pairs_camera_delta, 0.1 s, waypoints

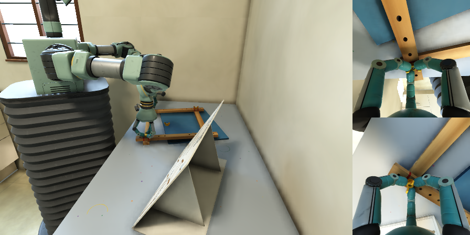R -143 90 949, -7 92 39, 98 -1 19, 15, tips 0 -17 133, 12 6 132, -13 8 132. L -167 -47 1263, -1 91 41, 35 39 -85, 10, tips 0 15 131, 8 -4 130, -11 -8 132. Base. Camera 500, 1 -91 -41

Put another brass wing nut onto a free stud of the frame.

R: position x=+1 y=+2 z=-1 rotation rx=-0.6 ry=+35.8 rz=+15.4 grip=-15 thumb thumb_x=+0 thumb_y=+7 thumb_z=-4 index index_x=-10 index_y=-3 index_z=-7 middle middle_x=+8 middle_y=-6 middle_z=-5 | L: position x=+1 y=+0 z=+0 rotation rx=-0.1 ry=-0.2 rz=-0.1 grip=-9 thumb thumb_x=+0 thumb_y=-7 thumb_z=-6 index index_x=-9 index_y=-5 index_z=-4 middle middle_x=+8 middle_y=+15 middle_z=-9 | base forward=+0 left=+0 turn_left=+0.0
